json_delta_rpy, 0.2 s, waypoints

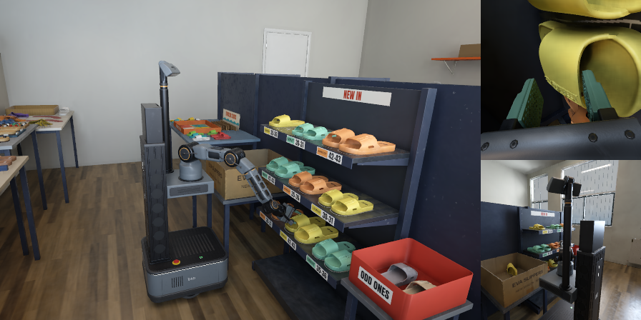R 566 -431 577, 88 1 -47, -47 0 -88, 51. Base. Camera -360 -1817 1375, 37 89 -27, 93 -37 3

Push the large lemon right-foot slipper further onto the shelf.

{"arm": {"position": {"x": -2.2, "y": -0.1, "z": 0.9}, "rotation": {"roll": 0.2, "pitch": -0.1, "yaw": -0.1}}}
